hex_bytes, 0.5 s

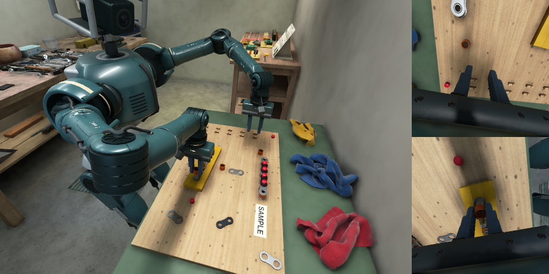R -29 522 515, -1 100 0, -94 -1 34, 20. L 203 481 711, 1 100 -1, -94 1 34, 31. Base. Camera 1444, 1 59 81, 100 -1 0

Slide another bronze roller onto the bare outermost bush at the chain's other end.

7FE7FF8FF800800800FF2800800800800800800B88800800800
